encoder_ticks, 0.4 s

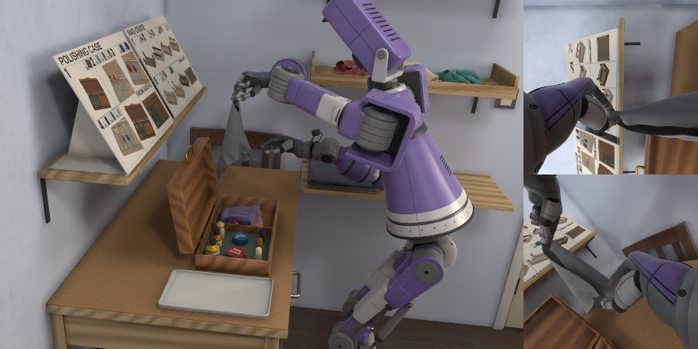R joints 7 12 -20 134 -32 -42 112, 467 -97 200, 77 59 -25, 63 -77 9, 15, tips 15 25 124, 15 68 126, 6 43 74, -10 40 66. L joints 123 -14 -98 69 32 -111 44, 576 -70 374, 33 79 -51, -94 22 -26, 0, tips 16 -40 123, 18 -56 124, 7 -45 63, -10 -43 55. Torso joints 463. Base. Camera -147 1474 826, 34 -85 -39, -92 -39 5
2133,2183,1823,3570,1685,1574,3319,15,15,25,124,15,68,126,6,43,74,-10,40,66,3448,1885,936,2835,2410,787,2553,0,16,-40,123,18,-56,124,7,-45,63,-10,-43,55,463,0,0,2048

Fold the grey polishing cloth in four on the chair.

2133,2183,1822,3570,1685,1574,3320,15,15,25,124,15,68,126,6,43,74,-9,40,66,3448,1885,936,2836,2410,787,2553,0,17,-55,117,19,-40,118,7,-45,63,-10,-43,55,463,0,0,2048
